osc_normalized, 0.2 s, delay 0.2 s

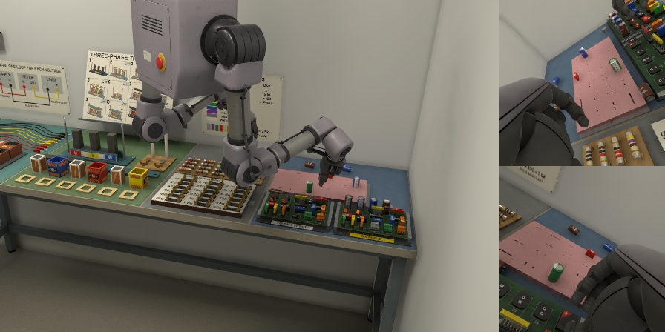R 447 -141 113, -6 16 -99, 76 64 5, 19, tips 15 29 124, 22 64 125, 5 64 126, -11 40 66, -27 37 59. L 368 215 158, 0 1 -100, -82 57 1, 34, tips 15 -13 124, 23 -80 126, 5 -44 74, -11 -40 66, -27 -38 59. Base. Camera -618 -1195 844, 53 74 -42, 82 -57 3

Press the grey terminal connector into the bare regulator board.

[0.000, 0.000, 0.000, 0.000, 0.000, 0.000, 0.59, 0.000, 0.000, 0.000, 0.000, 0.000, 0.000, 0.000, 0.000, 0.000, 0.000, 0.000, 0.000, 0.000, 0.000, 0.000, 0.000, 0.000, 0.000, 0.000, 0.000, 0.000, 0.28, 0.000, 0.000, 0.000, 0.000, 0.000, 0.000, 0.000, 0.000, 0.000, 0.000, 0.000, 0.000, 0.000, 0.000, 0.000, 0.259, 0.006, -0.003]
